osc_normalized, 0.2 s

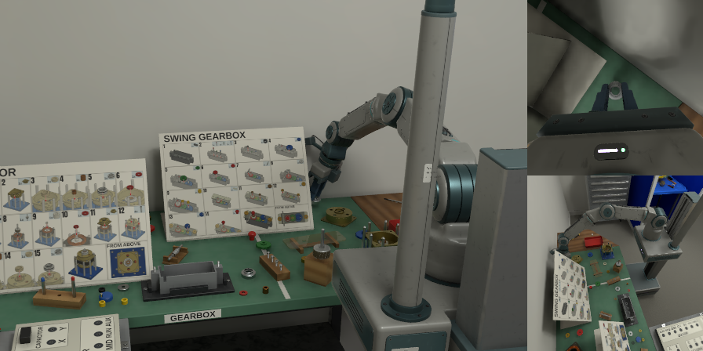R 800 101 43, 24 24 -94, 70 -72 0, 23. Base. Camera -1067 590 846, 92 -16 -36, -17 -99 2

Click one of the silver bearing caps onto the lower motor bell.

[-0.172, -0.112, 0.127, 0.009, -0.011, 0.113, 0.76, 0.000, 0.000, 0.000]
